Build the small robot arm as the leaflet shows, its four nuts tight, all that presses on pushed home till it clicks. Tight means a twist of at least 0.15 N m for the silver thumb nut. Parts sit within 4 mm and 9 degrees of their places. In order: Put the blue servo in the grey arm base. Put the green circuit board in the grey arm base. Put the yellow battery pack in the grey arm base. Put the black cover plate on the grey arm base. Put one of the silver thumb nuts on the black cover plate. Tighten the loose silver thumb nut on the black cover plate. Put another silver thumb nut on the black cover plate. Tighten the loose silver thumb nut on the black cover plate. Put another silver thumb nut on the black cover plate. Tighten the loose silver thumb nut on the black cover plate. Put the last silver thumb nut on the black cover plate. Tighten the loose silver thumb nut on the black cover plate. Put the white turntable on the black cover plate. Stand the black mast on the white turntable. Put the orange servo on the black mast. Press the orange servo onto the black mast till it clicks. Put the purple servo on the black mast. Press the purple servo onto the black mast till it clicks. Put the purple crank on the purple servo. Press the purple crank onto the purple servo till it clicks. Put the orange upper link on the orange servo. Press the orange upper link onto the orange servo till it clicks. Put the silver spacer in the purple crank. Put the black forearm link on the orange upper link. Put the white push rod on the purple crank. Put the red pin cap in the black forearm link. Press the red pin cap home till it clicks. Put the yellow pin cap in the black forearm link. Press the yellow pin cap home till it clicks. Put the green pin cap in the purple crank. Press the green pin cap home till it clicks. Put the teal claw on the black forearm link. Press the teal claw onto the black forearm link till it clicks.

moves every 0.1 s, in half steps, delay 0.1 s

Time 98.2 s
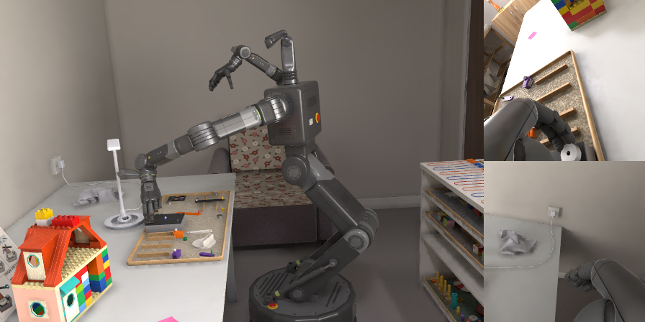C515 R467561867489591460404500528096t515488623i521606624m504606625r487607622l472604602e557562903 L398665677500600500477500597017t515470624i524437625m506438625r490458556l478458551e459586672

L500502500
L501504501
L501502501
L503502500
hold
Li499506498m500505499r500499500
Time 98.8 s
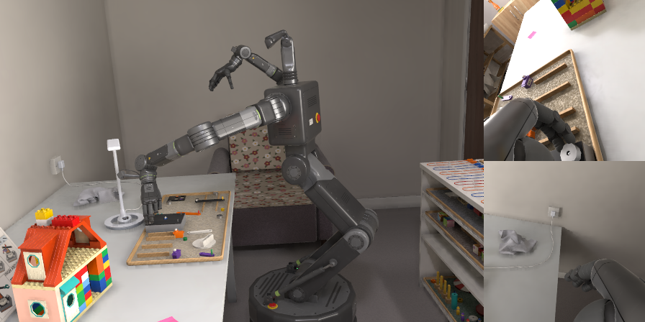C515 R467561867489591460404500528096t515488623i521606624m504606625r487607622l472604602e557562903 L398666677500600500477500597017t516470624i524437625m506438625r490458556l478458551e458587672

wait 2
L501502501500536500500
L501502501500570500500t500488497i499506498
L503500500501588499500e543476447
L503502500501590499500
L501502501501592501500
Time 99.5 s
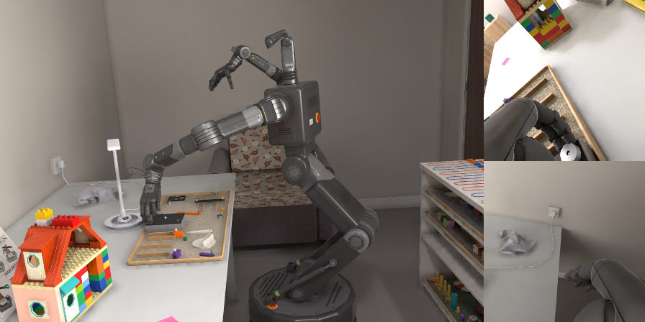C515 R467561867489591460404500528096t515488623i521606624m504606625r487607622l472604602e557562903 L398666677500600499507501600017t516470624i524438625m506438626r490457556l478458551e464584665

L501502501501592501500
L501500501500592500500
L501502501500590500500
L503502503501590499500
L503500503501590499500
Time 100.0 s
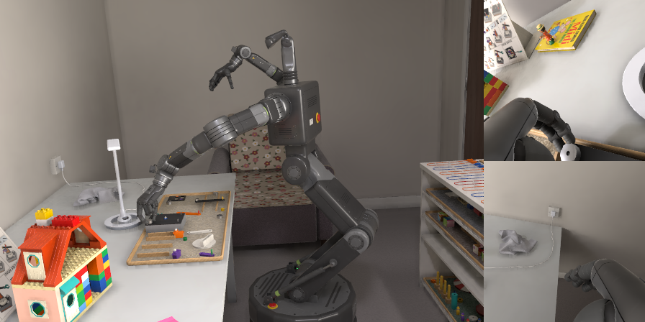C515 R468560867489591460404500528096t515488623i521606624m504606625r487607622l472604602e557562903 L398665677500600499576500565017t515470624i524438625m506438626r490457556l478458551e477580653

L503502503501580501500
L503502503501572501500m500506497
L503500503501558501500
L501500501500534500500
hold
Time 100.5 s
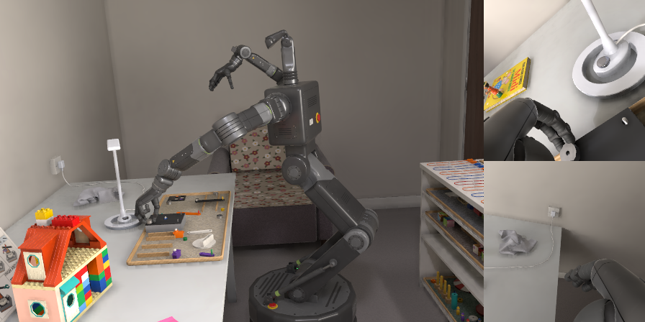C515 R467560867489591460404500528096t515488623i521606624m504606625r487607622l472604602e557562903 L398666677500600499600500497017t515470624i524437625m507438625r490457556l478458551e484577648

hold
hold
L501500501503500500500t501493498i499504499m500504499
Lt500499500i500501500m500501500
L503502503501498501500t500501500i500499500m500499500
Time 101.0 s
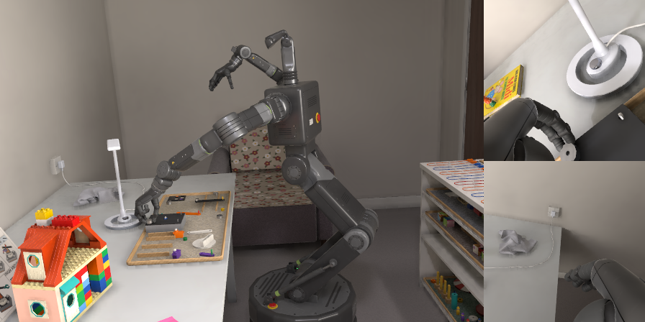C515 R467560867489591460404500528096t515488623i521606624m504606625r487607622l472604602e557562903 L398666677500600500600500491018t515470624i524437625m507438625r490457556l478458551e485577648

L503504503500494500500t500501500i500498500m500498500
L503502503500474500500t500502500i500498500m500498500
L503500503500452500500t500503500i500497500m500498500
L501500501500436500500t500506500i500494500m500492500r500501502l500501502
L500500500500424500500m500492500r500503504
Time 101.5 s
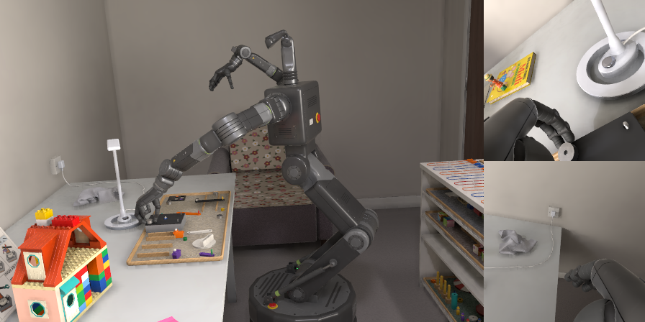C515 R467560867489591460404500528096t515488623i521606624m504606625r487607622l472604602e557562903 L399666677500600501599500514025t515473624i524434625m507434625r490457556l478458551e484578649

L500500500499414501500m500493500r500502506l501502505e457508525
L500500500497410500500t501503500r500501504l501503504
L497500503497410500500i500499500m500501500l501501505
L499500501497410500500r500500502l501501504
L499500501499410501500m500502500r500500502l500500502
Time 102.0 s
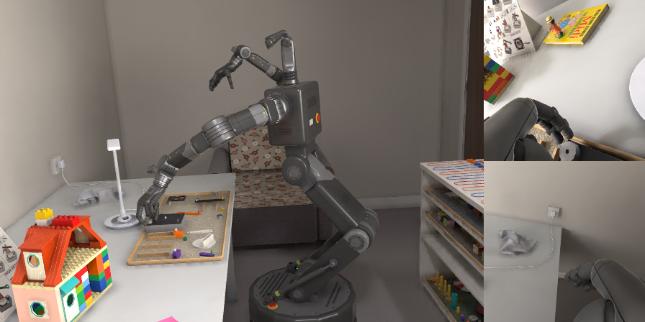C515 R467560867489591460404500528096t515488623i521606624m504606625r487607622l472604602e556562903 L399666677499600500563500578036t514478624i524429625m507427625r490460562l479461557e474580655

L500500500499408501500t501500501r500500502l500500501
L500500500497408500500t502500501r500500502l500500501
L500500503499410499500r500500502
L500500503499422499500t502499500
L500500500497452500500
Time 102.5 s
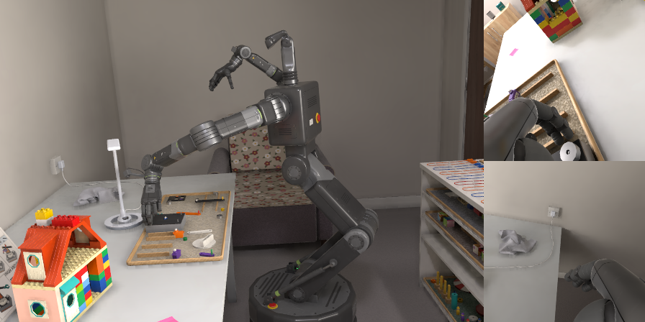C515 R467561867489591460404500528096t515488623i521606624m504606625r487607622l472604602e557562903 L398666677499600499497501600035t514479625i524429625m507428625r490460565l478461560e461586668

Lt502496500i500503500m500504500
L499500499t503495500i500504500m500505500
L499500499500500500500t504495500i500504500m500505500
Lt504494500i500504500m500505500
L498500496500510500500i500505500m500505500
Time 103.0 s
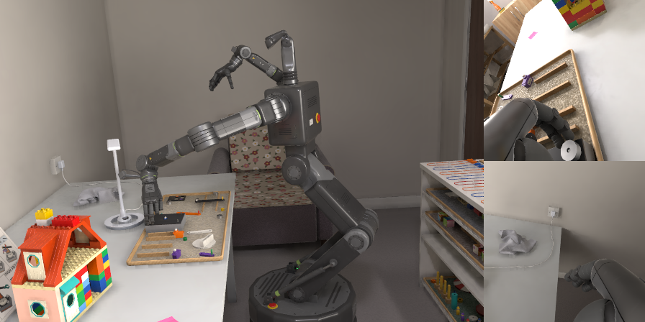C515 R468561867489591460404500528096t515488623i521606624m504606625r487607622l472604602e557562903 L399666677500600499477501597028t512476624i524432625m507433625r490460566l478461560e458587672

L498500496499542501500t503494500i499500500m500505500e514484477
L500500497500572500500t503494500i500499500m499500500
L501502499500586500500t501494500m500499500
L501502499500590500500t500495500i500499500
L501502499500590500500t499498499i500502500m500504499
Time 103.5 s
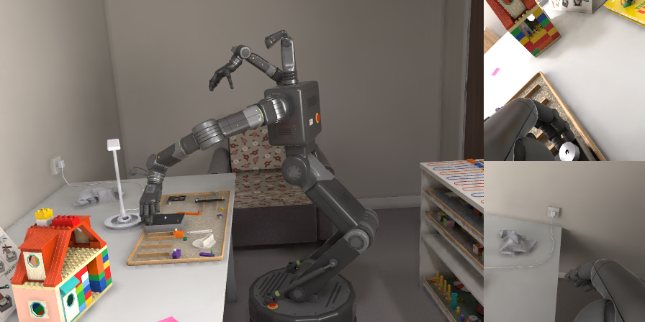C515 R467561867489591460404500528096t515488623i521606624m504606625r487607622l472604602e556562903 L398666677499600499518501598021t516470625i524433625m506435626r490460566l478461560e464584665

L501502499500590500500t498494498i499505499m500507498r500500498l501499498
L501500499500588500500t498490496i499507498m500509496r500500497l501500497
L503500500500590500500t498489496m500508497r500500497l501500497
L503500500500590500500r500500497l501500497
L503500500500588500500r500500497
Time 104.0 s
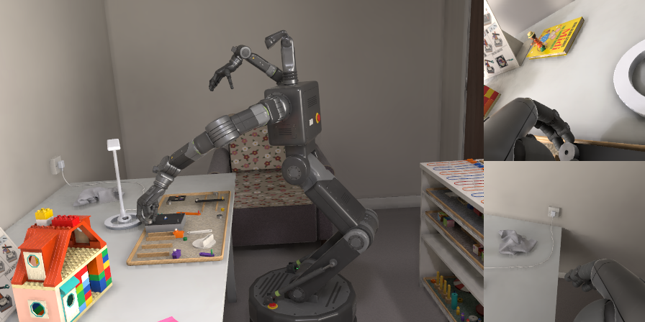C515 R467561867489591460404500528096t515488623i521606624m504606625r487607622l472604602e557562903 L398666677500600500586500551017t517469624i523436625m506437625r490460563l479461557e477580653

L501500501500578500500t497489497m500507498r500500497l500500498
L501500501503570500500r500500497l500500498
L500498500503554500500
L500498500501530501500r500499498l500499498
hold
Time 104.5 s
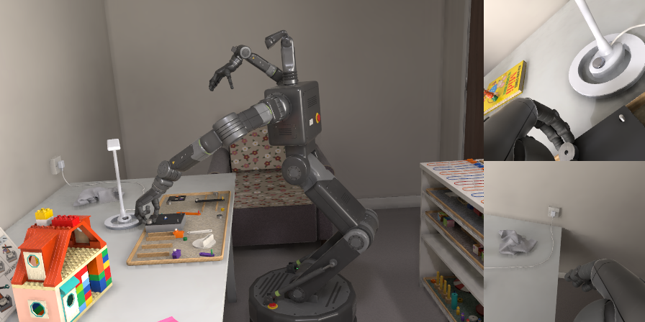C515 R467560867489591460404500528096t515488623i521606624m504606625r487607622l472604602e557562903 L398666677500600501600500494017t516469624i523436625m506437625r490460559l479461554e484578648

hold
Lr500499498l500499499
hold
hold
Lr499498499l500499499
L500500503
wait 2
Lt498491497i500502499m500505498
L499500501499500499500t499497499i500501500m500502499
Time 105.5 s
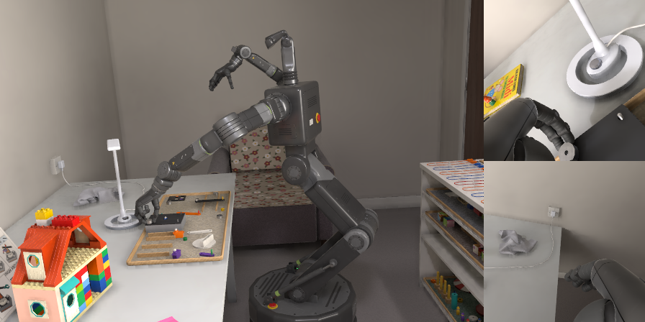C515 R467560867489591460404500528096t515488623i521606624m504606625r487607622l472604602e557562903 L398666677500600501600500493017t516469624i523436624m506437625r490457556l478458551e485578648

Lt500501500i500499500m500499500
L500498500500494500500t500501500i500499500m500499500
L501500499500472500500t500501500i500498500m500498500
L500500500499448499500t500502500i500497500m500497500
L499500501499432499500t500506500i500494500m500493500r500501501l500500501
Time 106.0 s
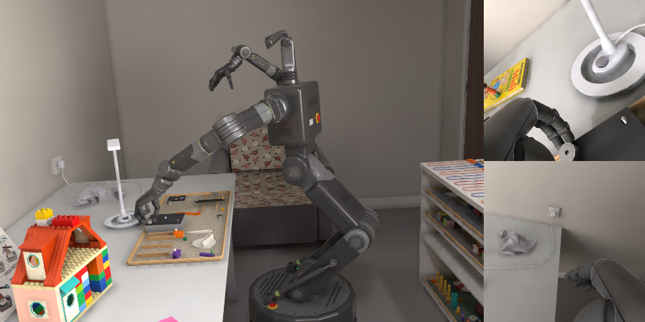C515 R467560867489591460404500528096t515488623i521606624m504606625r487607622l472604602e557562903 L398666677501600500600499505021t516471624i524435625m506435625r490457556l478458551e484578649

L499500501500420500500t500507500m500492500r500502504l501502503
L500498500500414500500t500507501i500497501m500493501l501503504e454508528
L500498500497412500500t500505501m500497501r500501506l500501503
L499498501497412500500t500504500m500501500l500500502
L500500503499412499500t500500499r500500502l500500502
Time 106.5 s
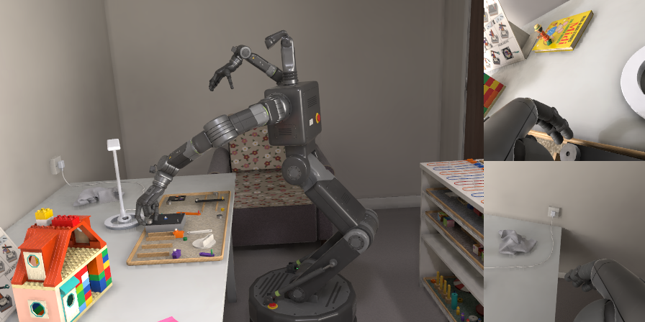C515 R467561867489591460404500528096t515488623i521606624m504606625r487607622l472604602e557562903 L398666676500600501572499569037t515480625i524429625m506426626r490459561l478460555e476580654

L500500503500410497500t500499500r500500502
L501498501500410497500t500498500r500500502l501500502
L501498501499410499500i500499500r500500502
L501498501499412499500r500500502l501500502
L501498501499428499500t501499500e462514549
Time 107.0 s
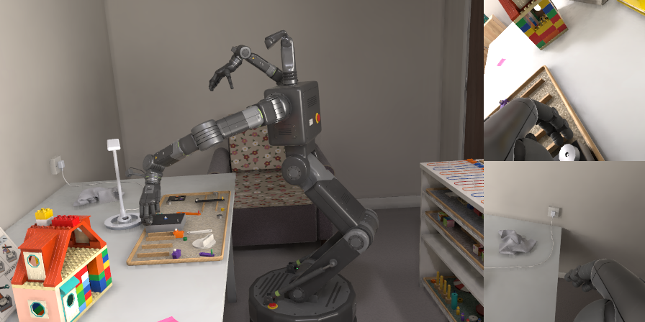C515 R467561867489591460404500528096t515488623i521606624m504606625r487607622l472604602e556562903 L398666676500600501501499600035t514479624i524429626m506428625r490459565l479460558e463585666

L501498501500462497500r500501501
L501498501500488500500t501496500i500505500m500505500l500501501
hold
Lt500496500i500506500m500505500
L501500499500502500500t500496500i500506500m500499500
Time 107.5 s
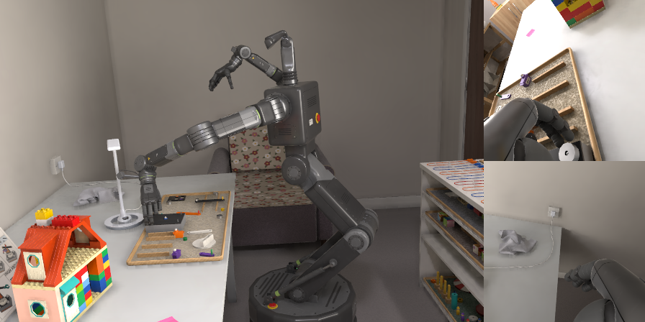C515 R467561867489591460404500528096t515488623i521606624m504606625r487607622l472604602e556562903 L398666677500600501476499597028t515475624i524433626m506432625r490460566l478461559e458586672

L501500501500518500500i500506500m500499500
L501498501500550500500t500496500i500506500
L503500500500576500500t500496500i500501499
L503500500500588500500t500496500i500500499
L503500500500590500500t499498499i499505498m500502499
